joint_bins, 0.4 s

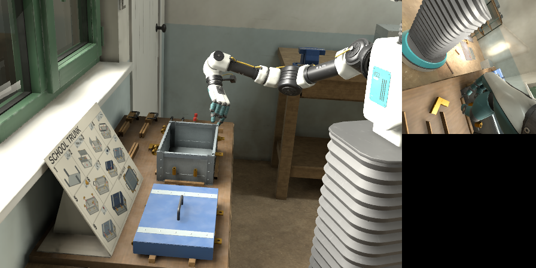R joints 32 54 71 92 -109 -114, 433 -490 117, 27 10 -96, -27 96 3, 13, tips 15 27 124, 15 67 125, 7 43 74, -10 40 66, -21 39 60. Torso joints 311. Base. Camera 972 1138 765, -26 -89 -38, -96 26 4

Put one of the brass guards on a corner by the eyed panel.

134 123 111 116 114 87 35 128 128 128 128 128 128 128 128 128 128 128 128 128 128 128 128 128 128 128
